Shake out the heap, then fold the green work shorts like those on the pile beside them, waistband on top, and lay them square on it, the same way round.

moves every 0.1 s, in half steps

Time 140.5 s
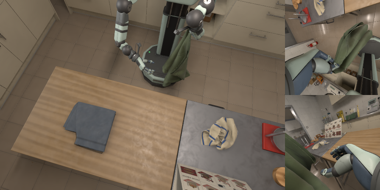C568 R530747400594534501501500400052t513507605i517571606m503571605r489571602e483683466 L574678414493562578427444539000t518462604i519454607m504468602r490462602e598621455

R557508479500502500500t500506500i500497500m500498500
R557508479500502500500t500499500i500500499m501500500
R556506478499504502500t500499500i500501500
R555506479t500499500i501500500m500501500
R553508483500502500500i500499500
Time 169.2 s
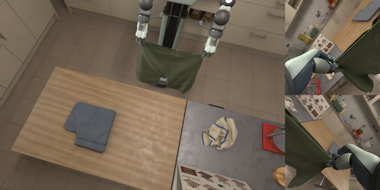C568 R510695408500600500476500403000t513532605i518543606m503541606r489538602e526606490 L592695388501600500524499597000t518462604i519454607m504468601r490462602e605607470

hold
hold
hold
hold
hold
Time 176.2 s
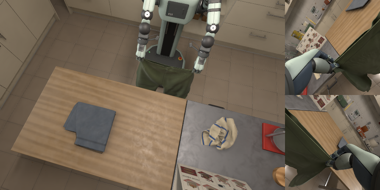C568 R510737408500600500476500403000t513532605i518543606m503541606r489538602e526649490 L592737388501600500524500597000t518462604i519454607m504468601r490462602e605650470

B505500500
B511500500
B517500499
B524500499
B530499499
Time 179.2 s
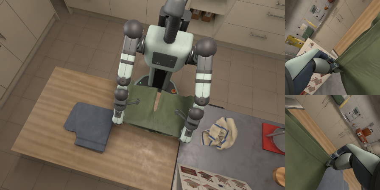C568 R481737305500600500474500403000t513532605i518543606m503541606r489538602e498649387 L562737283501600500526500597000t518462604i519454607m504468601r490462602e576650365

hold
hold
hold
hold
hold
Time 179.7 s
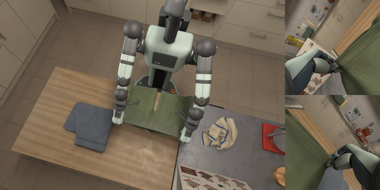C568 R481737305500600500474500403000t513532605i518543606m503541606r489538602e498649387 L562737283501600500526499597000t518462604i519454607m504468601r490462602e576650365

R501498503
hold
hold
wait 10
R496514484 L498514485
R494530464 L496530467500498500500
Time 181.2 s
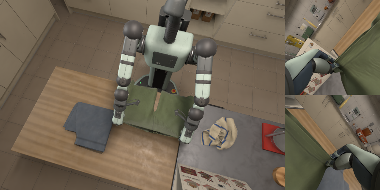C568 R480738303500600500474500403000t513532605i518543606m503541606r489538602e498650385 L562738282501600500526500597000t518462604i519454607m504468601r490462602e576651363

R492538455500498500500 L494538459
R492538455 L496538460
R492536460 L497536463497498501500
R492536463497498501500 L496536465
R494538464 L496538465
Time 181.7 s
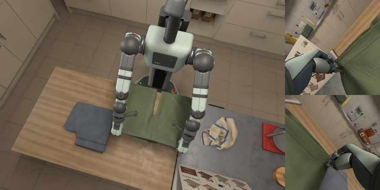C568 R478750291500600500476500403000t513532605i518543606m503541606r489538602e494659372 L560750270500600500524500597000t518462604i519454607m504468601r490462602e575660351

R494542464 L496542465
R494546464 L497546466
R495546466 L497546466
R495546469 L496544467
R495544469 L498542468
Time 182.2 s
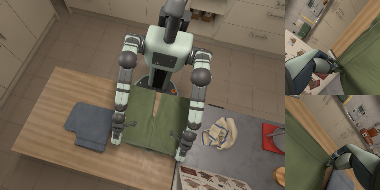C568 R477763280500600500476500403000t513532605i518543606m503541606r489538602e492672362 L558762260500600500524500597000t518462604i519454607m504468601r490462602e575671340

R495538474 L498540473
R496534476 L498536476
R496532479 L499532478
R497530482 L500530481
R497530482 L500530481
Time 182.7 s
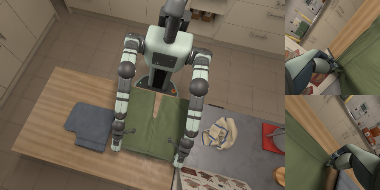C568 R476773273500600500476500403000t513532605i518543606m503541606r489538602e490684356 L557773253500600500524500597000t518462604i519454607m504468601r490462602e575682333

R497530482 L500530481
R497532482 L498530480
R496528484 L499528483
R497518489 L501518491
L501504498
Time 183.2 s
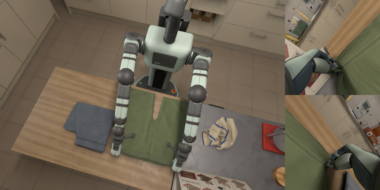C568 R475781268500600500476500403000t513532605i518543606m503541606r489538602e489694353 L557781248500600500524500597000t518462604i519454607m504468601r490463602e576692330

hold
hold
hold
Rt506543471i496473484m503485490
Rt503531483i498483491m501494495r499507501
Rt500504497i499506500m500513501r498519501
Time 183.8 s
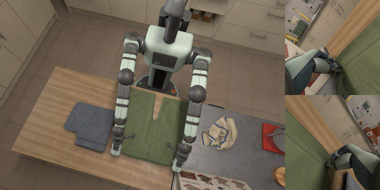C568 R475781268500600500476500403000t513533605i518544606m502541606r489542603e489694353 L557781248500600500524500597000t518462604i519454607m504468601r490462602e576692329

Rt499482500i500519500m501520500r500524501
Rt500477500i500521499m502523500r500518500
Rt499477500i500518498m502516498r502509499
R502498504t500490500i500508499m501508499r501506499
Rt500498500i500502500
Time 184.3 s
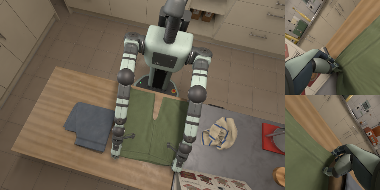C568 R475781268500600500476500403042t513512604i518567605m504566605r489565602e489693353 L557781248500600500524500597000t518462604i519454607m504468601r490462602e576692329

hold
Ri500499500
R499494502t500499500i500501500m499501500r500502500
R492480502t500498500m499502500r500503500
R485462502r500502500
R481454505i500501500
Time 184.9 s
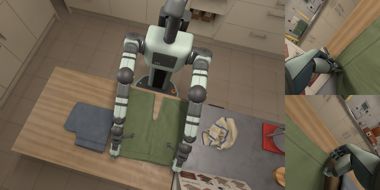C568 R474777268500600500476500403044t513511605i518567605m503568605r489568602e488691354 L557781248499600500524500597000t518462604i519454607m504468601r490462602e576692330

R481452507t500499500i500501500m500501500r500501500
R482450515502496501500t500495500i500505500m500505500r500505500
R485446521502490501500t500492500i500508500m500508500r500508500
R483444527500488500500
R484444530500490500500
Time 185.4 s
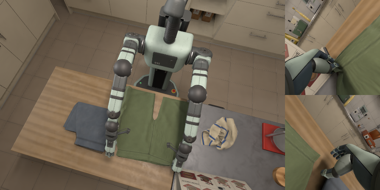C568 R468763272500600500482500402057t512504605i518575605m503575605r489575602e485679359 L557781248499600500524500597000t518462604i519454607m504468601r490462602e576692330

R486442531500490500500
R486442531501488498500
R486444531501488498500
R488448528500490500500
R493466519500494500500
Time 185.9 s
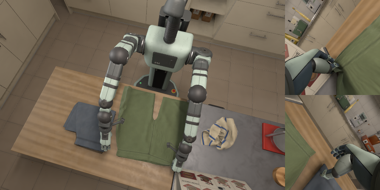C568 R465747280500600500492500400060t513503605i518576605m503576605r489576602e482667367 L557780248500600500524500597000t518462604i519454607m504468601r490462602e576692329

hold
hold
hold
hold
hold
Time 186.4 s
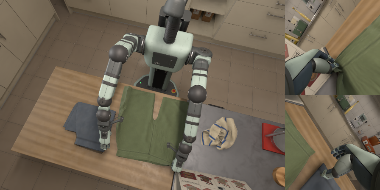C568 R464746281500600500493500400060t513503605i518576605m503576605r489576602e481666368 L557781248500600500524500597000t518462604i519454607m504468601r490462602e576692329

R500498500
hold
hold
hold
R507502530500488500500t500498500i500502500m500502500r500502500
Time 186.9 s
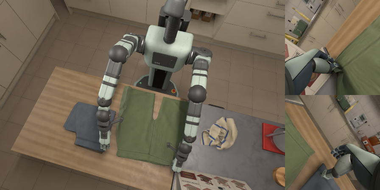C568 R464746281500600500494500400060t513503605i518576605m503576605r489576602e481667368 L557781248500600500524500597000t518462604i519454607m504468601r490462602e576692329

R515506560500474500500t500495500i500505500m500505500r500505500
R516506570500470500500t500492500i500508500m500508500r500508500
R517508569500470500500t500490499i500510499m500510500r500510500
R515510568500470500500t500491499i500509499m500509500r500509500
R515510568500468500500i500505499
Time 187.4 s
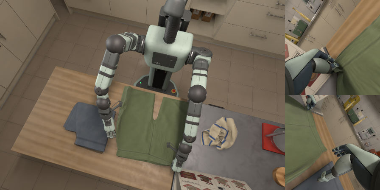C568 R469749299499600500523500403081t512491604i518589604m503588605r489589603e479659376 L557780248500600500524500597000t518462604i519454607m504468601r490462602e576692329

R516508566501468498500
R515508568501470498500
R517508569500470500500
R516508566500470500500
R516510566502470501500
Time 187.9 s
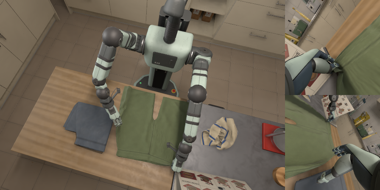C568 R473752317500600499550500413081t512490603i518589604m503589605r489590603e475655382 L557780248500600500524500597000t518462604i519454607m504468601r490462602e576692329

R514510565503470499500
R515512563501470498500
R516516559500470500500
R514518558500470500500
R515520556500470500500
